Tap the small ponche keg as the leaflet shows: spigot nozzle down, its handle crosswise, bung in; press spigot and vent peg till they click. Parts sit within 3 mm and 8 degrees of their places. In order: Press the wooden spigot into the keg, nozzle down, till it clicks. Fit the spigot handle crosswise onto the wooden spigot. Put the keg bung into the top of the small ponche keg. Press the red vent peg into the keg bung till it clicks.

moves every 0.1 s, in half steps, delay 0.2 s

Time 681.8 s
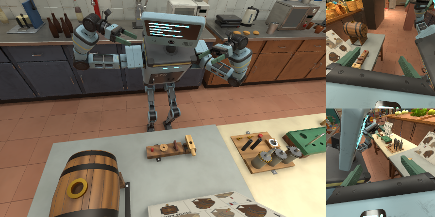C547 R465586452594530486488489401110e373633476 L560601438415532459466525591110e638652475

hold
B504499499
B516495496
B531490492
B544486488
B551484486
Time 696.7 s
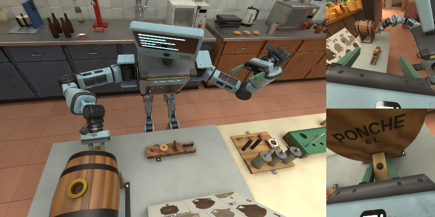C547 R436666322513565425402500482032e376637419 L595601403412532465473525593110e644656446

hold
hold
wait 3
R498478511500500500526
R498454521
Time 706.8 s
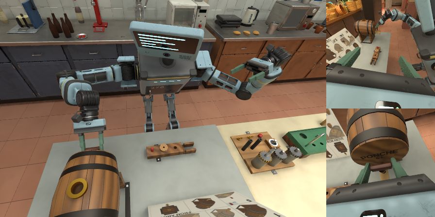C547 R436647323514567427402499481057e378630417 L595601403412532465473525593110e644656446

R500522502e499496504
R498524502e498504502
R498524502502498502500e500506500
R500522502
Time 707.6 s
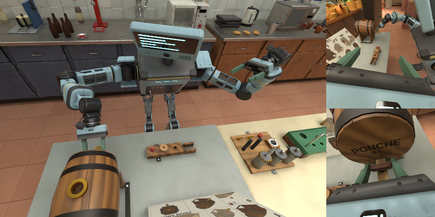C547 R436656322514566427402499480057e376632418 L595601403412532465473525593110e644656445

hold
R498512502504502499517
hold
hold
hold
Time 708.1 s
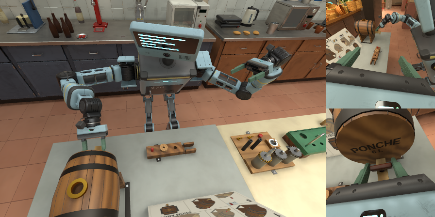C547 R436657323514567427402499481067e376633419 L595601403412532465473525593110e644656445

hold
hold
hold
R499480508
R499458518498498500500
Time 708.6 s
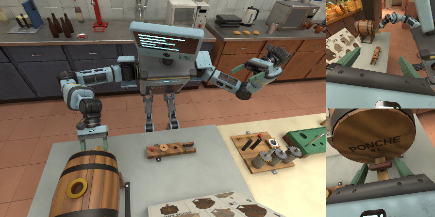C547 R436657323514567427402499481074e376633418 L595601403412532465473525593110e644656445

R501438530
R512438536498498500500
R545464537498496500500
R575500534500494500500
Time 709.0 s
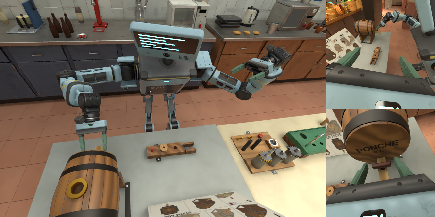C547 R436649326514566427402499480074e375631420 L595601403412532465473525593110e644656445

R593522530500492500500e523486468
R597530530500492498500e524486465
R597530530498492498500e530488460
R595534530500492498500
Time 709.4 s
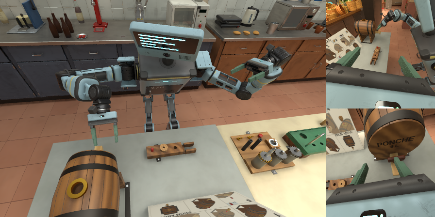C547 R449647334517566427403498476074e378629417 L595601403412532465473525593110e644656445

R595536530500490498500
R595538530498490498500
R591540533498492498500e548496451
R591542533498492498500
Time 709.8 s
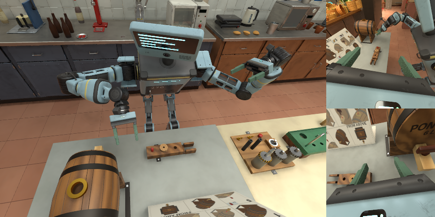C547 R470654340522565427405499470074e386627407 L595601403412532465473525593110e644656445

R589544533498490498500
R587548533498490498500
R583546532498490498500e565512452
R578542529498492498500e566512460 Le500500500
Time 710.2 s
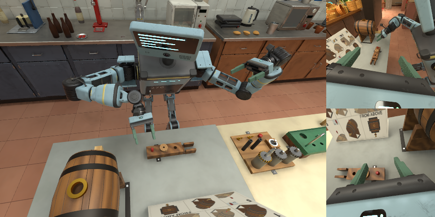C547 R489663347528563427407499464074e397628396 L595601403412532465473525593110e644656445

R563534525498494498500e557512468
R544524517498494498500
R522512508
hold
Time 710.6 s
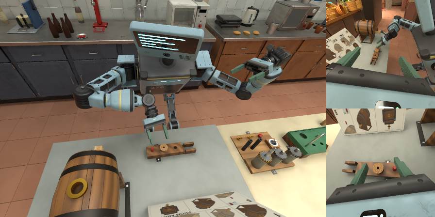C547 R506672354532561428409500459074e411631387 L595601403412532465473525593110e644656446

hold
hold
R503514491500500500490
R505530485
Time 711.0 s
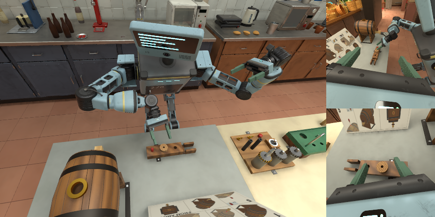C547 R508674355534561428410500457074e413632386 L595601403412532465473525593110e644656446

R507544483
R507548484
R505544491e505522495
R502532498e502514498
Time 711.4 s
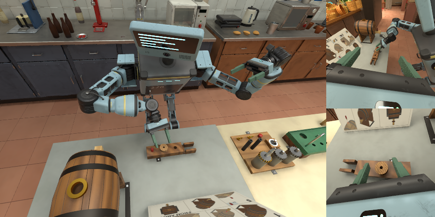C547 R510680351534561428410500457064e414636385 L595601403412532465473525593110e644656446

R500518500e504510499
hold
hold
hold
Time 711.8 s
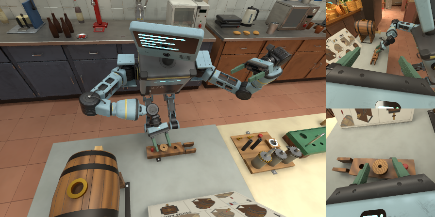C547 R510686351534561428410500457064e416640385 L595601403412532465473525593110e644656446

R500498500500500500460
R500498500500500500460
R500500500500500500460
R498502498500500500460
R496502499500500500490
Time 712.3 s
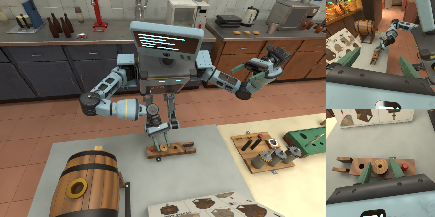C547 R510686351534561428410500457044e416640385 L595601403412532465473525593110e644656446

R498502498500502500490
R498502498500502500490
hold
hold
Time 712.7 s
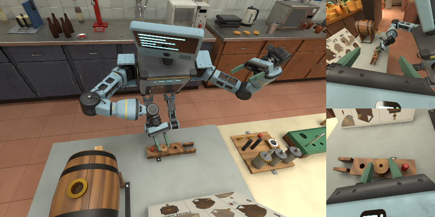C547 R510686351534560428410500457043e416640385 L595601403412532465473525593110e644656446

R496502499500500502500
hold
hold
R498480498
R497456496
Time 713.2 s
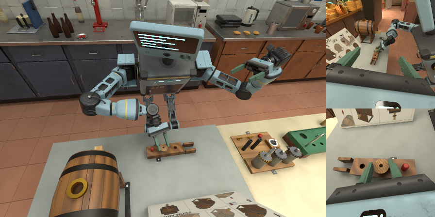C547 R510686351534561428410500457043e416640385 L595601403412532465473525593110e644656446

R495436497e497456505
R493430497500502500500
R488424492
R481424485500504500500
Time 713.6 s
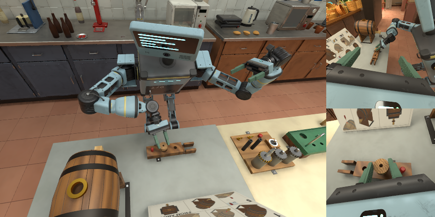C547 R510678351533561428409500458043e415635385 L595601403412532465473525593110e644656446

R467422475500508500500e475458519
R456420469500510500500e470458524
R451418464500510500500e468462526
R447420463500512500500e472468525
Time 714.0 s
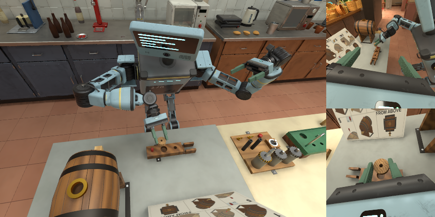C547 R505662347531561427408500461043e411626388 L595601403412532465473525593110e644656446

R444418461500512500500e474470525
R444418461500512500500e479474522
R444420459498512500500e483472521
R442422457498512500500
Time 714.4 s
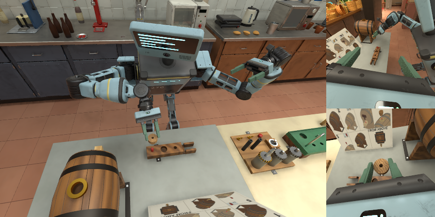C547 R494644340525561425405500468043e405619394 L595601403412532465473525593110e644656446

R439428454500514500500
R437434452500514500500
R434440447498514502500
R429446441498514500500
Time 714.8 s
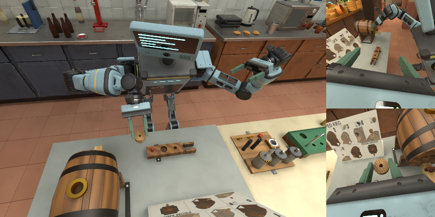C547 R482628331518561423403500477043e401614398 L595601403412532465473525593110e644656446

R426454436500516500500
R423464434500516500500e504490501
R425474434498514500500e504490501
R425482432498514500500
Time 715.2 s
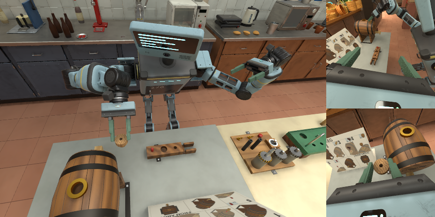C547 R467616318510561421401500487043e401612399 L595601403412532465473525593110e644656446

R425490430498514500500
R431494433498514500500
R444498447498512500500
R461500464498508500500
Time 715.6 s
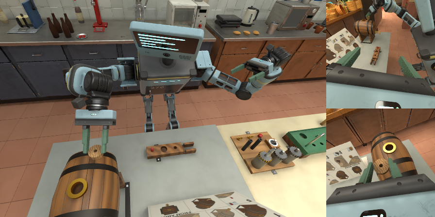C547 R451611303502561421400500498043e402611398 L595601403412532465473525593110e644656446

R481498483
R495498495
hold
hold
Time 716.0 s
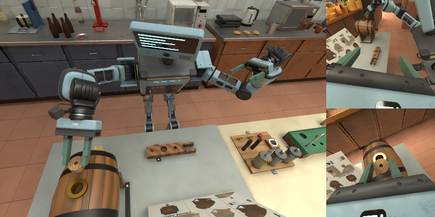C547 R442611295497560420400500504043e405612396 L595601403412532465473525593110e644656446

R502502489
R502504477
R504506465
R505508459
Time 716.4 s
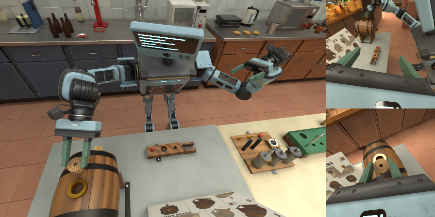C547 R442611294497560420400500504043e405612396 L595601403412532465473525593110e644656446

R505508459
R504506463
R501508473
R502510486
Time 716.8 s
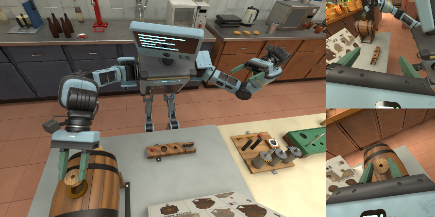C547 R443613285497560420400500504043e412612392 L595601403412532465473525593110e644656446

R499514494
R500518498
R500522500
R500522500
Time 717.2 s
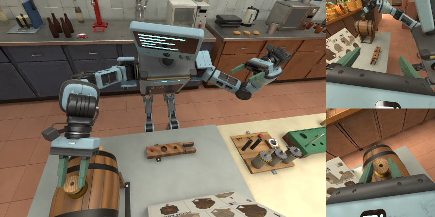C547 R443615282497560420400500504043e415613390 L595601403412532465473525593110e644656446

R500520500
R500516500
hold
hold
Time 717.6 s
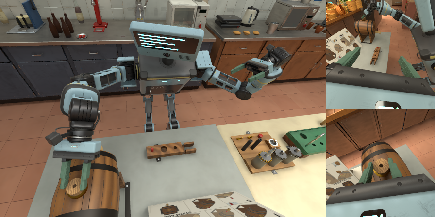C547 R443619282497560420400500504043e413615390 L595601403412532465473525593110e644656446

R500508500
hold
R500508500502500500517
hold
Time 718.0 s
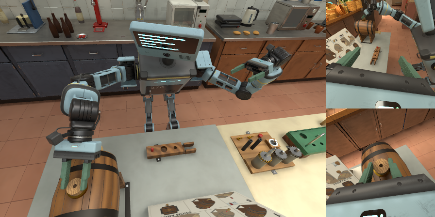C547 R443619282497560420400500504043e413616390 L595601403412532465473525593110e644656446

hold
hold
hold
hold
R500478510
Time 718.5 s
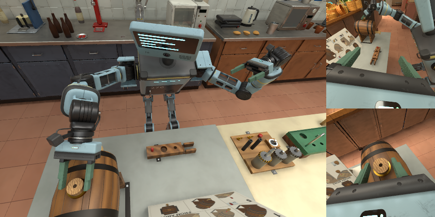C547 R443620282497560420400500504060e413616390 L595601403412532465473525593110e644656446

R502456522
R507438537
R515438548500498500500e486468523
R533462563500492500500
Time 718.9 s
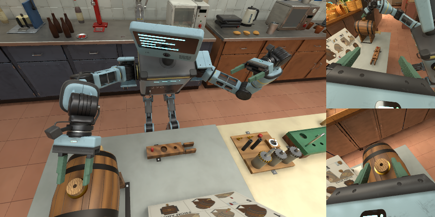C547 R443614285497560420400500504060e413614391 L595601403412532465473525593110e644656445

R552496576500486500500
R563516580502482500500
R565524582502480500500
R567530584502480500500
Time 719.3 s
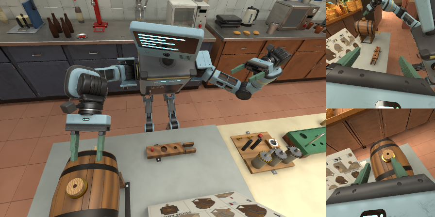C547 R451609300503560420400500497060e407610396 L595601403412532465473525593110e644656446

R565536582502480500500
R564544578502478500500e474512515
R562554574502478500500e476516512
R557564569502478500500e477520510
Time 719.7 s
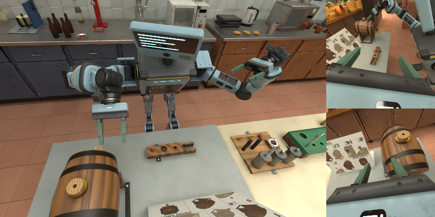C547 R465615317514560421402500482060e399613399 L595601403412532465473525593110e644656446

R552572564502478500500
R545582557502478500500
R542588552502478500500
R536592544502480500500
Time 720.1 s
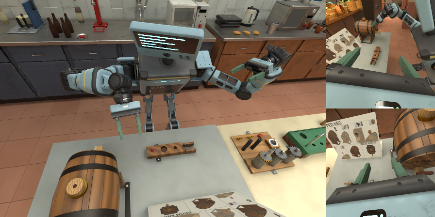C547 R477629332526561425406500467060e395617402 L595601403412532465473525593110e644656446

R534594541500480500500e484538503
R534596541500480498500e485534505
R532594541500480498500
R530590542502480500500
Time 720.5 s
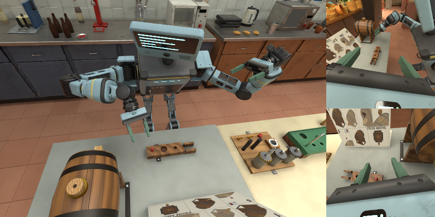C547 R484649341537561430412499453060e391626402 L595601403412532465473525593110e644656446

R529586538502482500500
R524570530500486500500
R516548522500490500500
R508524513500494500500e500506500
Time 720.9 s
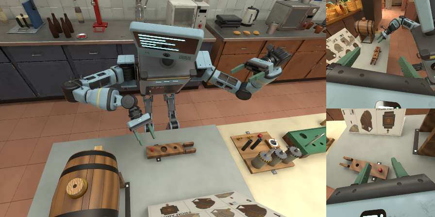C547 R491668349546561436419500442060e390634402 L595601403412532465473525593110e644656445

hold
R500500500
hold
R500502498500500500476
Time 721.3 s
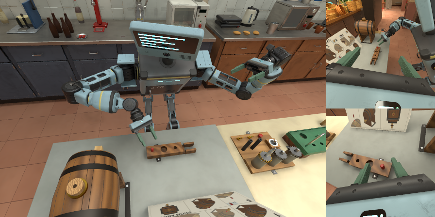C547 R492673352549561437421500439060e390637401 L595601403412532465473525593110e644656446

R505516491
R509532484
R511544482
R509548484
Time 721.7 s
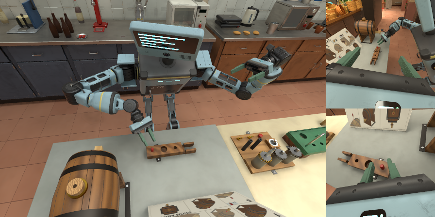C547 R493675350549561437421500439036e390638401 L595601403412532465473525593110e644656446

R506544491e507520493
R504534497e505512495
R500518500
hold
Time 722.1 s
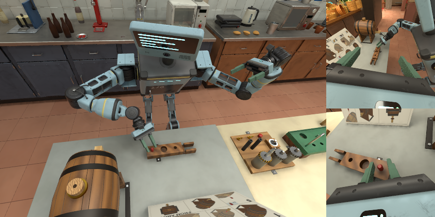C547 R495684348549561437421500439036e393643399 L595601403412532465473525593110e644656446

R500500500
hold
R500500500500500500465
hold
hold
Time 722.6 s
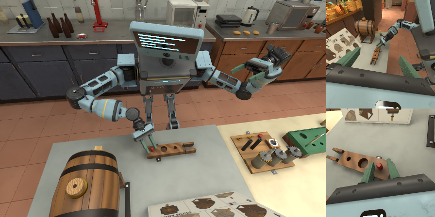C547 R495686348549561437421500439036e393643398 L595601403412532465473525593110e644656445

hold
hold
hold
R497476496
R497452496
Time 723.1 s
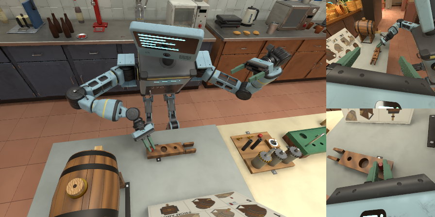C547 R495686348549560437421500438015e393643398 L595601403412532465473525593110e644656445

R495432495
R495426495500502500500e497458505
R492418489500506500500e499450504
R487414482500510500500
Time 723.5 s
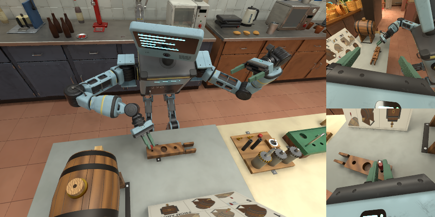C547 R494675347549560437421500439015e392640399 L595601403412532465473525593110e644656445

R479410475500516500500
R472406466500520502500
R465400462500522502500e509456503
R463402462500524500500e509452505
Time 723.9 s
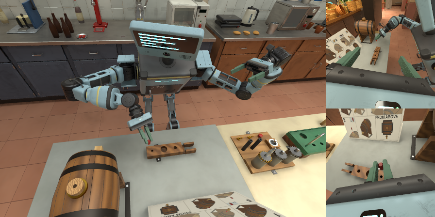C547 R491656343543560433416500447015e392630400 L595601403412532465473525593110e644656446

R462402460500526500500e513454502
R462402458498526500500e520456499
R457408453498526500500e518462499
R452414446500524500500e520464499
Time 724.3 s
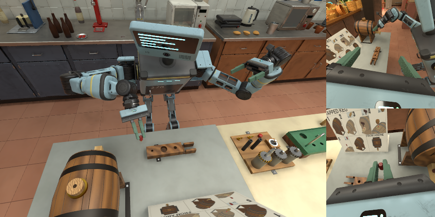C547 R483635335530561427407500462015e395620400 L595601403412532465473525593110e644656446

R445424439500524500500
R440434433498524502500e523484490
R434446426498522500500e524496484
R431460421500520500500e522502484
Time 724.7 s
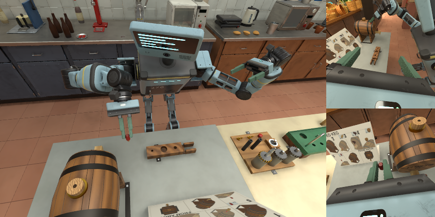C547 R472617323516561422402500479015e399613400 L595601403412532465473525593110e644656446

R427472417498518500500e522496486
R427482417498518500500
R429490417498516500500
R431498421498514502500
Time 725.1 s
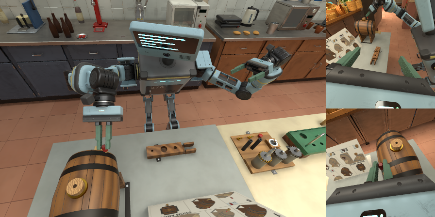C547 R457609306505561421400500493015e404612397 L595601403412532465473525593110e644656446

R444500437498510502500
R461500454498508500500
R480500477
R495500493
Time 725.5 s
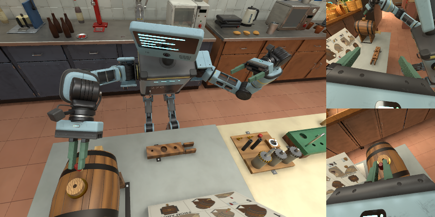C547 R444608291498561421400500502015e410612393 L595601403412532465473525593110e644656446

hold
hold
hold
R500502490
R501502482
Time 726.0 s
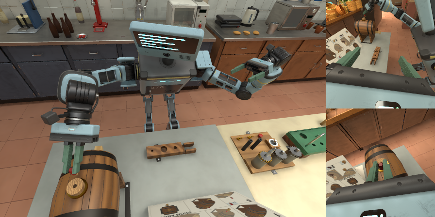C547 R443608289497560420400500504015e412612392 L595601403412532465473525593110e644656446

R502504475
R503504473
R502504477
R502506486
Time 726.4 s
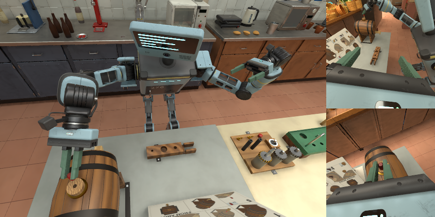C547 R443609285497561421400500504015e415612391 L595601403412532465473525593110e644656446

R499510494
R500514498
R500518500
R500518500
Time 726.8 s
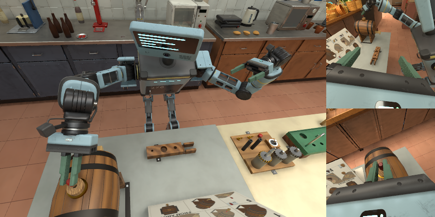C547 R443610282497560420400500504015e418612389 L595601403412532465473525593110e644656446

R500518500
R500520500
R500524500
R500524500
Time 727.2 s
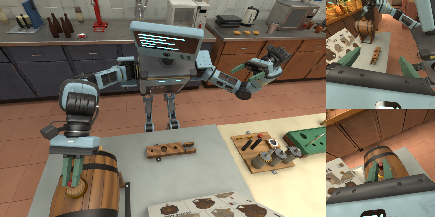C547 R443613282497560420400500504015e416614389 L595601403412532465473525593110e644656446

R500528500
R500528498
R500522498
hold
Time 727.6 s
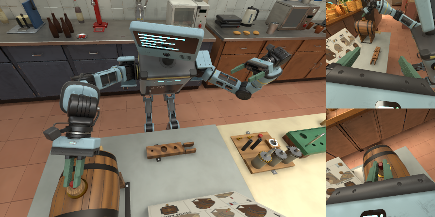C547 R443615282497559419400500504015e414615390 L595601403412532465473525593110e644656446

R500514498
R500508498
R500506498
hold
hold
